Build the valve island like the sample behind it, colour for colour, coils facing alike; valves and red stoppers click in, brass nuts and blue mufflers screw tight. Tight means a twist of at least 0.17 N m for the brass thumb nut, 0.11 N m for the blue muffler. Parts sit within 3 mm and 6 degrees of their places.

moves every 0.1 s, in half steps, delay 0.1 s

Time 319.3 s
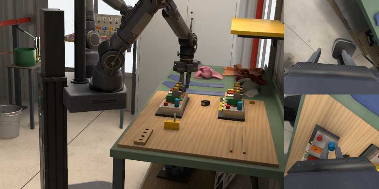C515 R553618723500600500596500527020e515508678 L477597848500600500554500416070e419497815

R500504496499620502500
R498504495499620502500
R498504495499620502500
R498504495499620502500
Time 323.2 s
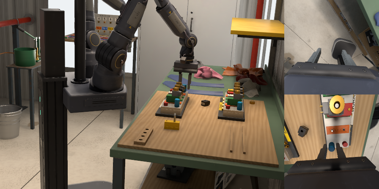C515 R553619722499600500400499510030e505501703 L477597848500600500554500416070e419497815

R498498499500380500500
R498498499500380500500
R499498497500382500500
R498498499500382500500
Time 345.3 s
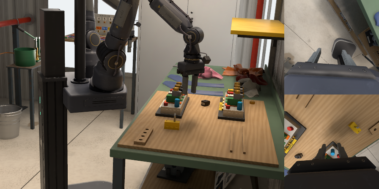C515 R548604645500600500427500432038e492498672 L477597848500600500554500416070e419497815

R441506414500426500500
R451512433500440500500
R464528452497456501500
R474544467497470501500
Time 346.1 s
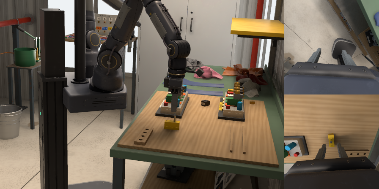C515 R533614622499600501485500401038e497502666 L477597848500600500554500416070e419497815

hold
hold
hold
R495500502
R492500503
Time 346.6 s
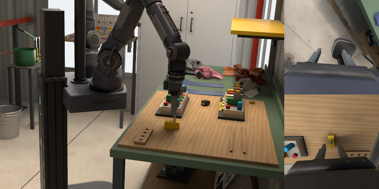C515 R533616622499600500485500401038e498502666 L477597848500600500554500416070e419497815

R492506503
R496514500
R497530501
R497544501
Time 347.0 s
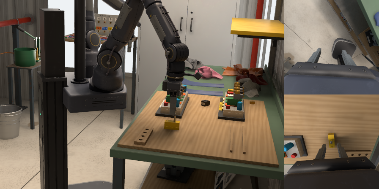C515 R532617622499600500485500401038e499502665 L477597848500600500554500416070e419497815

R497550501
R498550499
R498534499
R498518499
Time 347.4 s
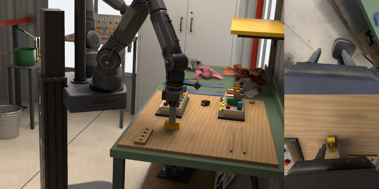C515 R532627622499600500485500401038e506507663 L477597848500600500554500416070e419497815

hold
R499500502
hold
R498498499500500500462
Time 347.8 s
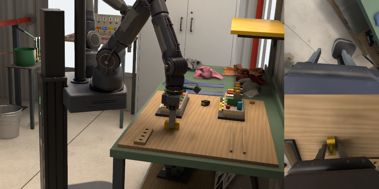C515 R532630622499600500485500401038e508508662 L477597848500600500554500416070e419497815

hold
hold
R497500501
hold
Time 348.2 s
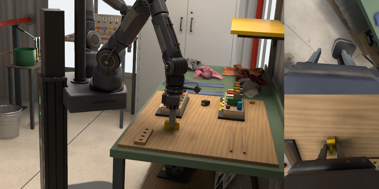C515 R532630622499600500485500401024e508508662 L477597848500600500554500416070e419497815

hold
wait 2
R498488499
R498474499
R499446502
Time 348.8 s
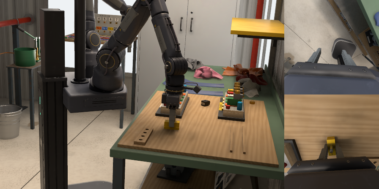C515 R532630622499600500485500401023e507508662 L477597848500600500554500416070e419497815

R501422507
R503408521
R504404540500502500500
R507420571
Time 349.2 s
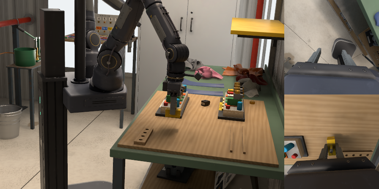C515 R532615624499600500485500401023e496501666 L477597848500600500554501416070e419497815

R511440598500502500500
R515458620500502500500
R517468634502504501500
R517472639502504501500
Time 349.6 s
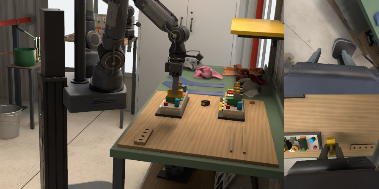C515 R535601643500600500484499401023e476496665 L477597848500600500554501416070e419497815

R518474641
R518474641501504498500
R519474640
R519474640503504499500
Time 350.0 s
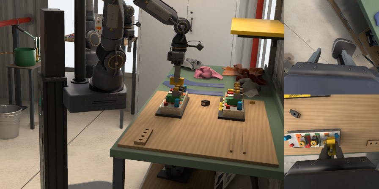C515 R539596672500600499482499402023e473497663 L477597848500600500554501416070e419497815

R518478637
R515494622502504501500
R512514600
R509544574
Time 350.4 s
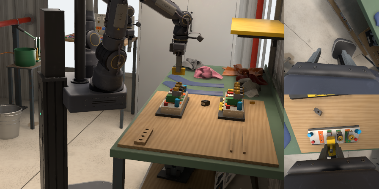C515 R542592699500600499480499402023e481496668 L477597848500600500554500416070e419497815

R506568550
R503582526e552508551
R498580508
R498560499
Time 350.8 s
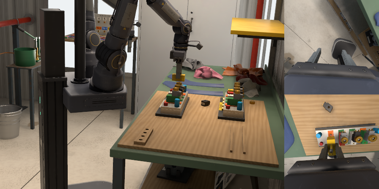C515 R544605711499600500479499402023e493497679 L477597848500600500554500416070e419497815

R497538496
R499516497
hold
hold
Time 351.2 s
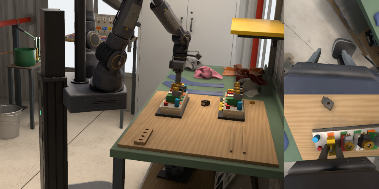C515 R544614711500600500479500402023e498498683 L477597848500600500554500416070e419497815

hold
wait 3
R500502500502500501500
R500506500501500503500
R501512498
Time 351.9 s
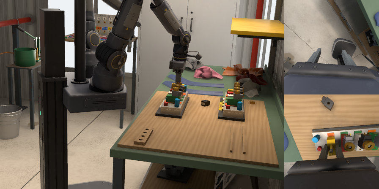C515 R544614711499600500479500402023e499498684 L477597848500600500554500416070e419497815

R501516498
R498520499
R498522499
R498528499
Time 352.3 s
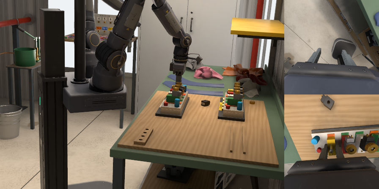C515 R544617712499600500479500402023e501499685 L477597848500600500554500416070e419497815

R498532499
R497526496
hold
hold
hold
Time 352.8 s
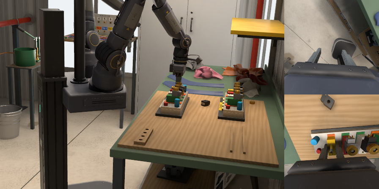C515 R544618712499600500479500402023e502500686 L476597848500600500554500416070e419497815

hold
R499516497
R499506497
R499500497
R499496497
R499494497
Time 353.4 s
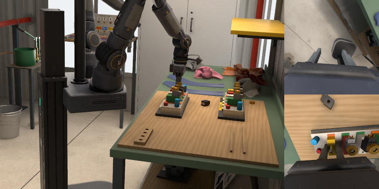C515 R544618712498600500479500402023e502500686 L477597848500600500554500416070e419497815

hold
hold
R499494497500500500510
R499494497500500500509
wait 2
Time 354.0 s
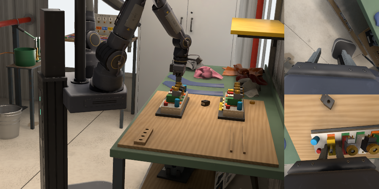C515 R544618712498600500479500402023e502500685 L477597848500600500554500416070e419497815

R498498499
hold
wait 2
R498490499
R498478499
